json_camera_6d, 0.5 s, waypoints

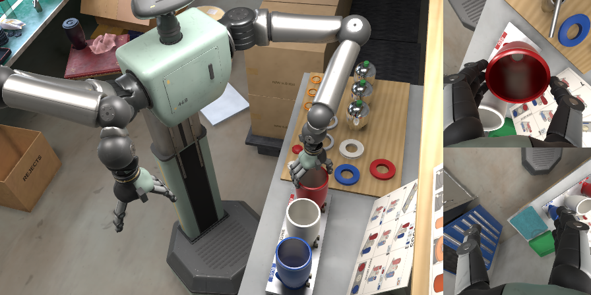R -194 154 1126, 11 63 77, 78 -54 33, 126, tips 0 -75 145, 23 74 147, 0 74 147, -23 74 147. L 315 99 1577, 12 63 76, 96 -26 7, 110, tips 0 66 145, 23 -56 147, 0 -62 147, -23 -58 146. Base. Camera 2300, -12 -63 -76
{"right": {"position": [-0.194, 0.154, 1.126], "rotation": [-0.620, -0.559, 0.551, 0.776, -0.539, 0.326], "gripper": 0.126, "thumb": [0.000, -0.075, 0.145], "index": [0.023, 0.074, 0.147], "middle": [0.000, 0.074, 0.147], "ring": [-0.023, 0.074, 0.147]}, "left": {"position": [0.315, 0.099, 1.577], "rotation": [-0.241, -0.729, 0.641, 0.963, -0.260, 0.067], "gripper": 0.110, "thumb": [0.000, 0.066, 0.145], "index": [0.023, -0.056, 0.147], "middle": [0.000, -0.062, 0.147], "ring": [-0.023, -0.058, 0.146]}, "base": [0.000, 0.000, 0.000]}

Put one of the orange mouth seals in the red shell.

{"right": {"position": [-0.195, 0.154, 1.126], "rotation": [-0.619, -0.554, 0.558, 0.776, -0.541, 0.323], "gripper": 0.126, "thumb": [0.000, -0.075, 0.145], "index": [0.023, 0.074, 0.147], "middle": [0.000, 0.074, 0.147], "ring": [-0.023, 0.074, 0.147]}, "left": {"position": [0.313, 0.088, 1.564], "rotation": [-0.240, -0.730, 0.640, 0.964, -0.259, 0.066], "gripper": 0.126, "thumb": [0.000, 0.074, 0.145], "index": [0.023, -0.072, 0.147], "middle": [0.000, -0.073, 0.147], "ring": [-0.023, -0.072, 0.146]}, "base": [0.000, 0.000, 0.000]}
